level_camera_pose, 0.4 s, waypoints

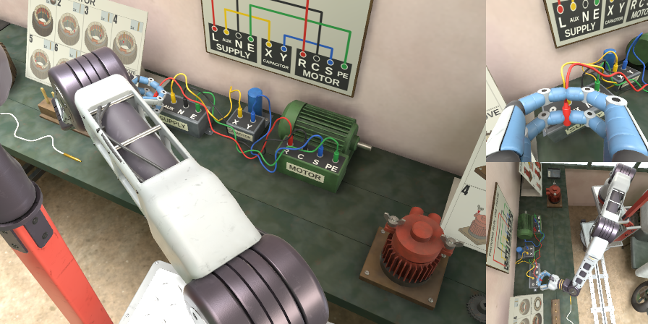R -242 844 957, 66 38 65, 65 15 -75, 0, tips 19 -7 130, 18 5 130, -18 10 129, -18 -11 129. Base. Camera 965, -2 76 65, 100 2 0
R440711489566538565565515425000t500500500i500500500m500500500r500500500 B500500500

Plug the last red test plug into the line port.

R437712499561504579579503439000t500516487i500474478m500477483r500524482
